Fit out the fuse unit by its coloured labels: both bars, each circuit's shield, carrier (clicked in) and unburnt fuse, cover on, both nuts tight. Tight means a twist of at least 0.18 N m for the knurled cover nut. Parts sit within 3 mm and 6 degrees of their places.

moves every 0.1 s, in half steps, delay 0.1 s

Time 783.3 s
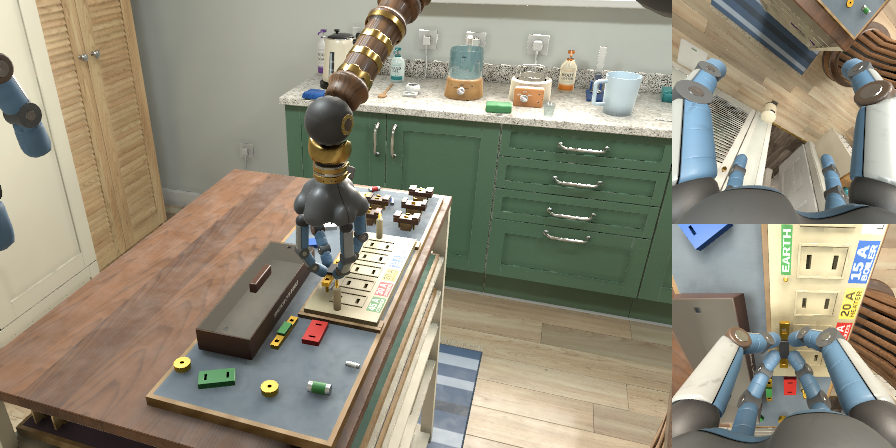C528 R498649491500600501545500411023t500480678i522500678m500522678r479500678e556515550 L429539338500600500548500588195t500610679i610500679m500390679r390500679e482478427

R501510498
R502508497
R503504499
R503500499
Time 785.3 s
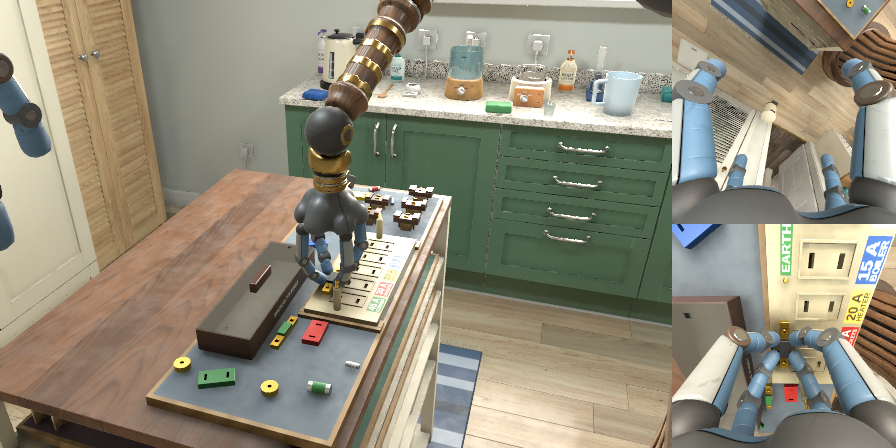C528 R498653490500600500545500411026t500478679i523501679m500523679r478499679e556518549 L429539339500600500548500588195t500610679i610500679m500390679r390500679e482478427

R503498499
Rt500498500m500501500r498500500
hold
Rt500499500
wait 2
R503486499500504500500t500498500i502499500m500502500r498500500
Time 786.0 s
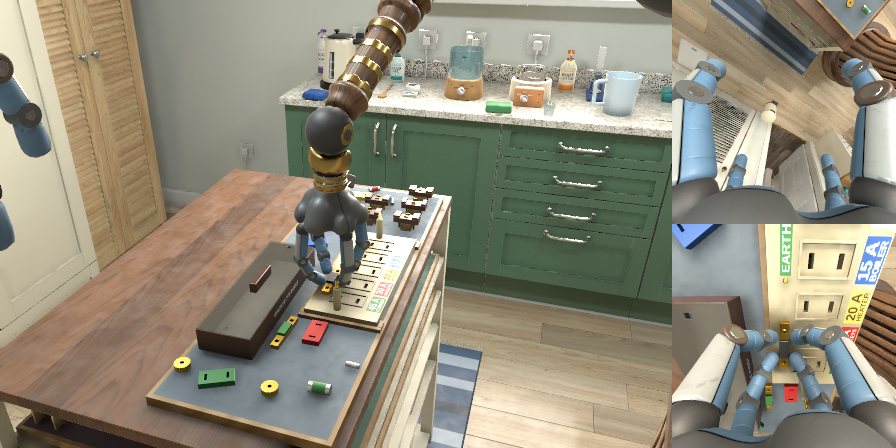C528 R498653490500600500545500411032t500474679i526501679m500526679r474500679e556518549 L429539339500600500548500588195t500610679i610500679m500390679r390500679e482478427

R501472498499510502500
R495458497499530502500e502482504
R487450495500554500500i501500500e502482504
R467450488500572500500e491498492
